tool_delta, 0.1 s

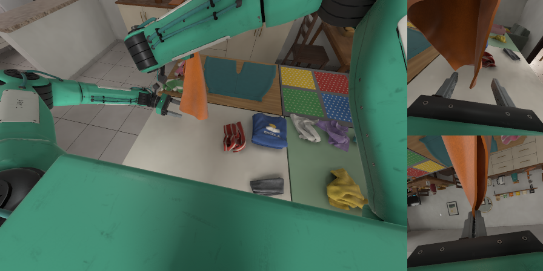R -43 223 514, 44 26 86, -89 0 45, 3. L -119 552 503, 94 31 -14, -15 -1 -99, 71. Base. Head 12 58. Camera 1501, 0 85 53, 100 0 0

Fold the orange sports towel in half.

R500500500500500500497 L500500500500500500460 B500500500
